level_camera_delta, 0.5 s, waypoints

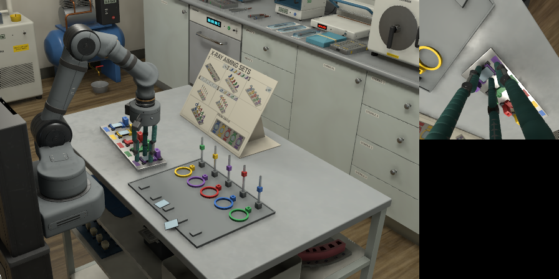R -203 916 1603, -5 100 1, -85 -4 -52, 37. Base. Camera 951, 1 47 88, 100 -2 0

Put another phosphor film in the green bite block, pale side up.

R501500500500500500511 B500500500
